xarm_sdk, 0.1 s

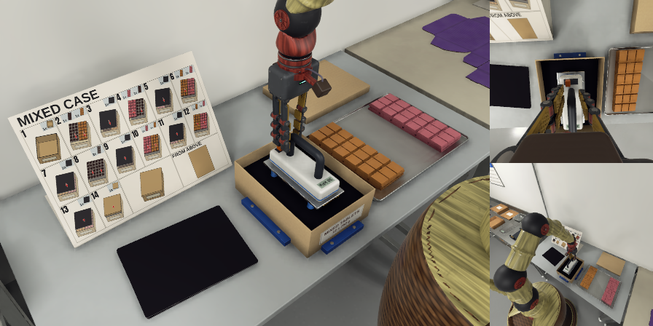R 517 34 168, -1 0 -100, 0 -100 0, 32. Base. Camera -6 545 778, 58 -43 -69, -60 -80 -1
arm.set_servo_cartesian([517.1, 34.5, 167.8, 179.8, 0.7, 0.1])
arm.set_gripper_position(208)
base.move(0.0, 0.0, 0.0)

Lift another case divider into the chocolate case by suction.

arm.set_servo_cartesian([546.5, 31.9, 154.0, 179.9, 0.2, 0.1])
